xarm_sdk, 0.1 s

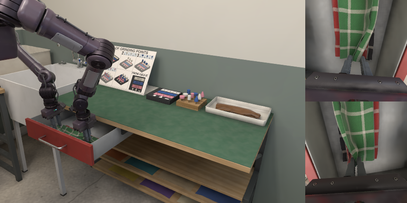R 388 -127 748, 12 1 -99, 99 3 12, 5. L 379 112 747, 13 1 -99, -99 -3 -13, 23. Base. Camera -328 -1004 1404, 76 52 -38, 57 -82 2
right.set_servo_cartesian([388.2, -127.2, 747.9, 172.9, -0.2, 92.0])
right.set_gripper_position(40)
left.set_servo_cartesian([378.7, 112.2, 747.2, -172.8, 0.1, -88.0])
left.set_gripper_position(176)
base.move(0.0, 0.0, 0.0)

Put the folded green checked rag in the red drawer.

right.set_servo_cartesian([388.3, -127.3, 747.9, 172.8, -0.1, 92.0])
right.set_gripper_position(162)
left.set_servo_cartesian([378.6, 112.2, 747.3, -172.8, 0.1, -88.0])
left.set_gripper_position(208)
base.move(0.1, -0.2, 0.0)
